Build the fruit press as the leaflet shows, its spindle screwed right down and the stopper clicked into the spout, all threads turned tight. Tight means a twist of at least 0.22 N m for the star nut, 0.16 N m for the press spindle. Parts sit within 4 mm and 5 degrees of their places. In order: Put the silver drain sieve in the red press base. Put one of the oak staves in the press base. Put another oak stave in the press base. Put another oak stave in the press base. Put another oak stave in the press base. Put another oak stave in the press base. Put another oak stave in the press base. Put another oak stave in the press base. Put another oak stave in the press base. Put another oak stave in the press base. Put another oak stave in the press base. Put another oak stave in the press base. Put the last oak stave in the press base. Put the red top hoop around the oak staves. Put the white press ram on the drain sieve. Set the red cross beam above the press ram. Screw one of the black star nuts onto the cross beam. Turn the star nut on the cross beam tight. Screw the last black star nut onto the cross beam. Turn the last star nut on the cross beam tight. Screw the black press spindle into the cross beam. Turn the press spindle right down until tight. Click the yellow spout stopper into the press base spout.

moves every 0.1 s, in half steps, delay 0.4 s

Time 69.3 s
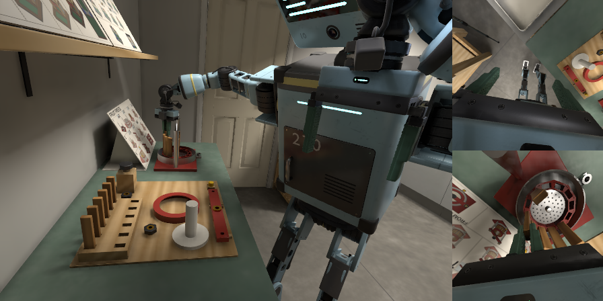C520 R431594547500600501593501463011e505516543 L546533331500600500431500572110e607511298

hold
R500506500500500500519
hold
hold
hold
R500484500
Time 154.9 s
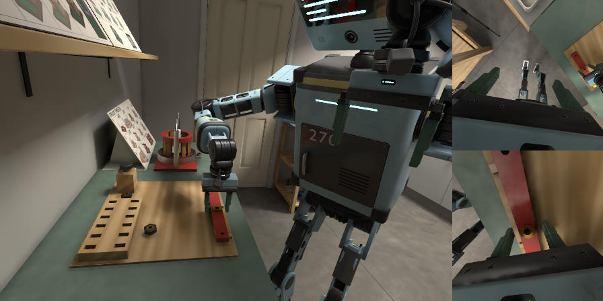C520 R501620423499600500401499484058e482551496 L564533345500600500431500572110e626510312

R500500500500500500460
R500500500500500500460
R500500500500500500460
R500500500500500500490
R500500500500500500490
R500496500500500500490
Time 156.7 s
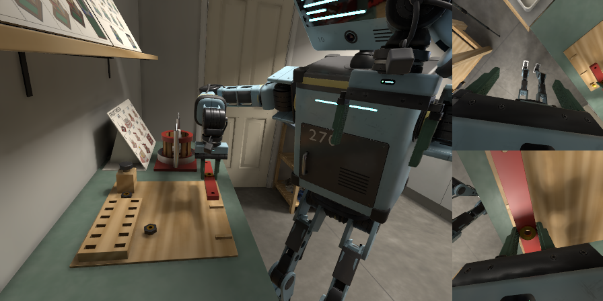C520 R491598446499600499401499484036e487535522 L564533345500600500431500572110e626510312

R455432601e566476556
R455432601e564488550
R455432601
R452434601
R452440601501500499500
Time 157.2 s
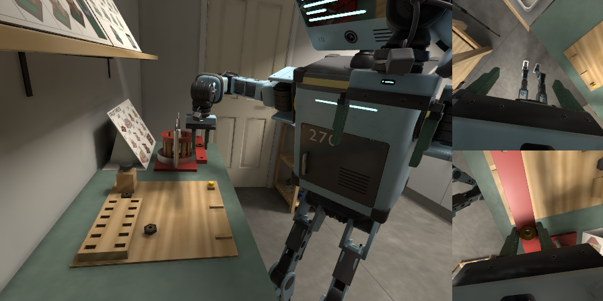C520 R480582471499600500401499485036e505521546 L564533345500600500431500572110e626510312

R449444603
R446452609500502500500
R445464610e508500503
R442478610e499504499
R439490607e489502494
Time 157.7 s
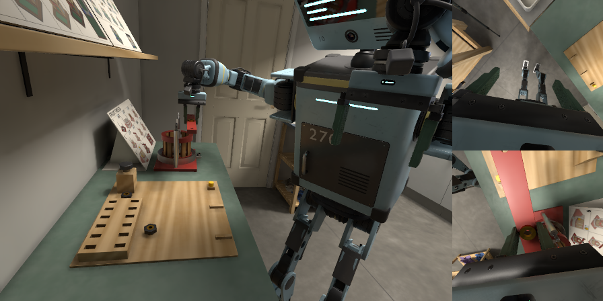C520 R466563501500600500401500485036e520518556 L564533345500600500431500572110e626510312

R447502592e485500493
R460516568
R476530536
R490538512
R497526500
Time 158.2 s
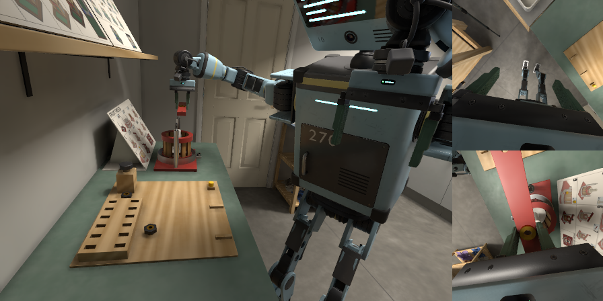C520 R451555531501600499401501485036e522518557 L564533345500600500431500572110e626510312

hold
hold
hold
hold
hold
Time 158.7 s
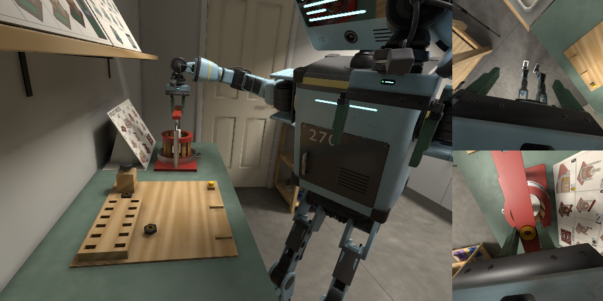C520 R446562541501600500401501485036e520518556 L564533345500600500431500572110e626510312

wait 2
R500510497503500500500
R500524497504500499500
R501526499
R501520499
R503510500
hold
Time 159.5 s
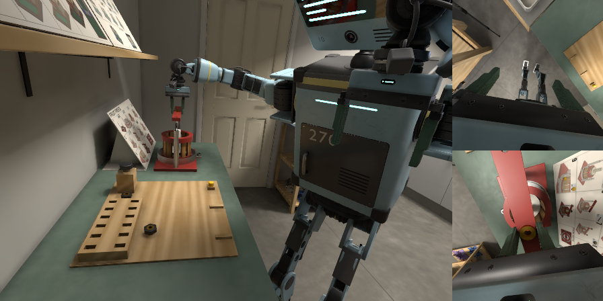C520 R446563541500600501401501486036e520518556 L564533345500600500431500572110e626510312

hold
hold
R500510500
R500524500
R500530500
R500528500e501508501
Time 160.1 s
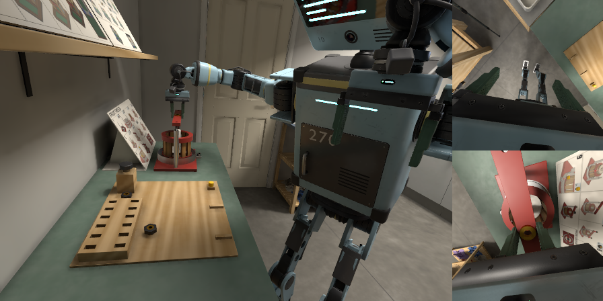C520 R446569541501600502401501485036e520518556 L564533345500600500431500572110e626510312

R501516499
hold
hold
hold
R500506500501500499518
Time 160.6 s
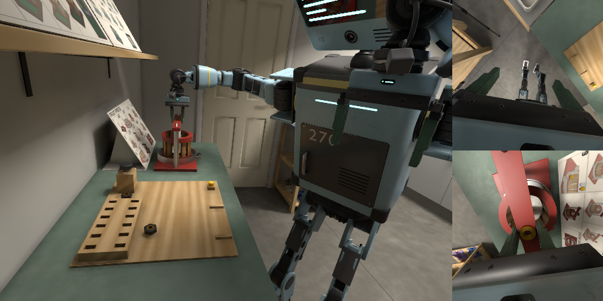C520 R446575541501600502401501486036e520519556 L564533345500600500431500572110e626510312

hold
R500506500
hold
R500496500
R500480500
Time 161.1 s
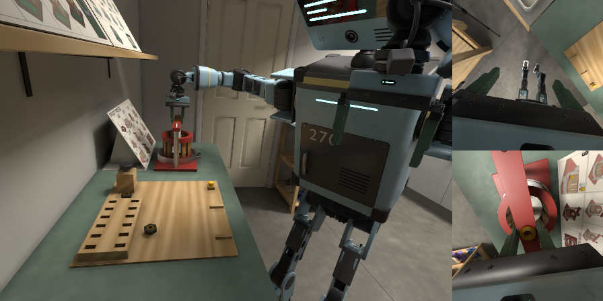C520 R446575541501600502401501486040e521519556 L564533345500600500431500572110e626510312

R502464496
R503466477500496500500
R507478452500492500500
R512502417500490500500
R517524387500486500500
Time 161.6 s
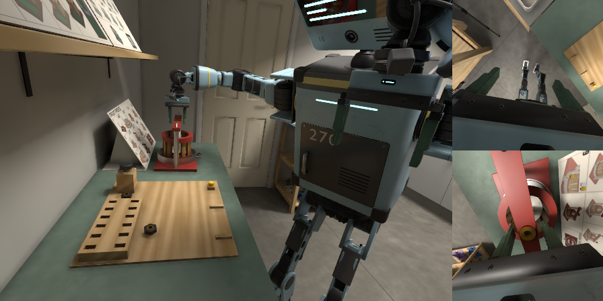C520 R446574541501600503401501486054e520519556 L564533345500600500431500572110e626510312

R519534375500482500500e469514482
R521534370499482499500e460518475
R519532369497480500500e453514468
R519534369499478501500e445516459
R519534369500478500500
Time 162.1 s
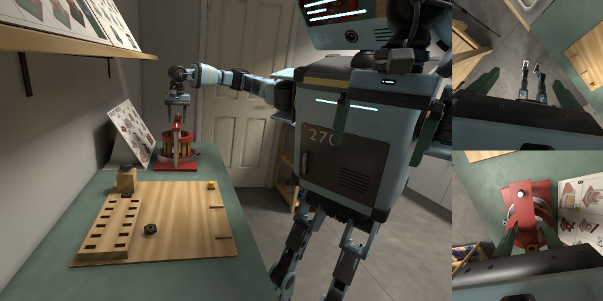C520 R448572523500600503403501478054e518518554 L564533345500600500431500572110e626510312

R519534369499478499500
R518534370499476499500
R519532369499476501500
R519534369499476501500
R519534369497476500500
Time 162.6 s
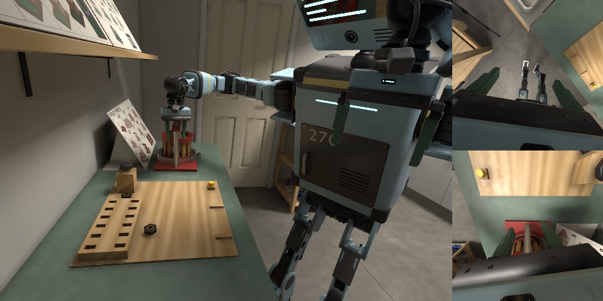C520 R453581487500600502409501459054e504523544 L564533345500600500431500572110e626510312

R518534370497476500500e450528398
R516534369499478501500e456526390
R512532367499478501500e464526383
R505534369500478500500
R488530371499480501500
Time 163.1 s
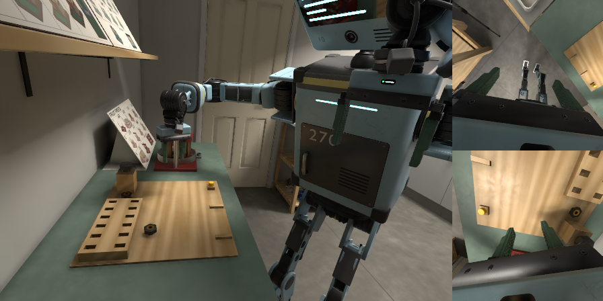C520 R458590455500600502419501441054e487532522 L564533345500600500431500572110e626510312

R474530373499482501500
R465536390497486500500
R463542411497488500500
R475548450499492501500
R488550481
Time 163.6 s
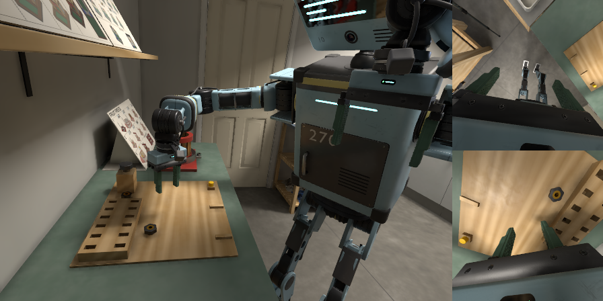C520 R460600415500600501435500424054e478539489 L564533345500600500431500572110e626510312

R494532500
R497510503
hold
hold
R500522503
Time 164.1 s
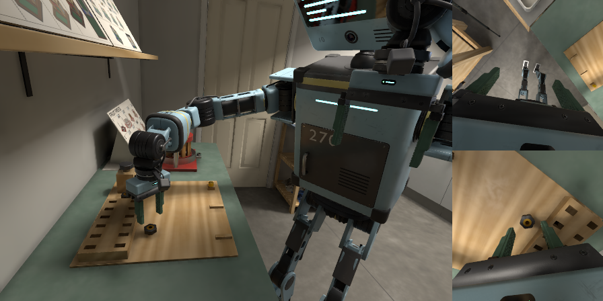C520 R453612396500600500442500419054e481545466 L564533345500600500431500572110e626510312

R498542504501500499500
R500548503
R499538501
R500524500
hold
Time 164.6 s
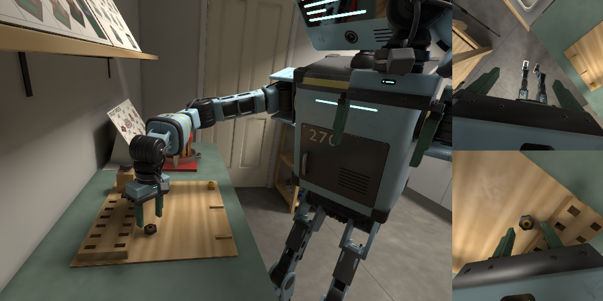C520 R453615396499600500442500419054e481546467 L564533345500600500431500572110e626510312

R500500500
hold
hold
hold
R500500500500500500460
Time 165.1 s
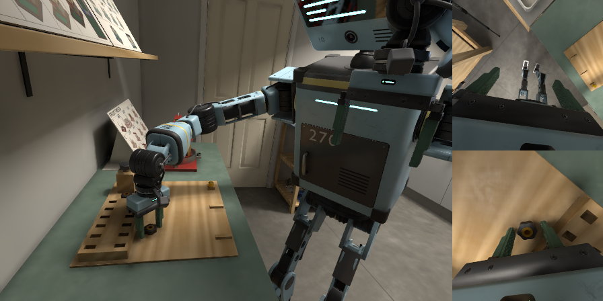C520 R453623397500600501442501419054e483550465 L564533345500600500431500572110e626511312

R500500500500500500460
R500500500500500500460
R500500500500500500465
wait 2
R500484500
R500456500
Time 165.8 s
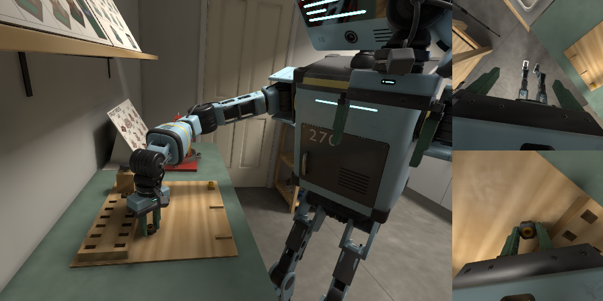C520 R453623397500600501442501419033e483550465 L564533345500600500431500572110e626511312

R498436516
R496430542
R491432572
R487434597
R487436611
R485436616
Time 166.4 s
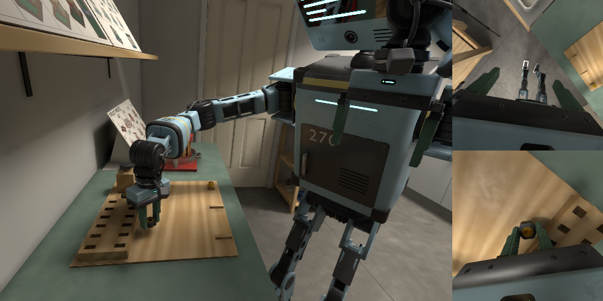C520 R453615398500600501442500419033e481546468 L564533345500600500431500572110e626510312

R485436616
R485436616
R485438616
R487438617
R485436616
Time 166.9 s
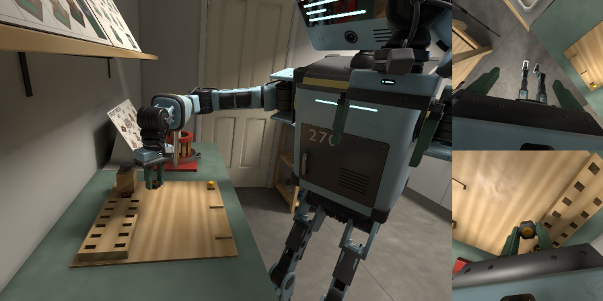C520 R450597423500600500442500419033e479537494 L564533345500600500431500572110e626511312

R485436616
R485438616
R487438614
R487442617
R487444617
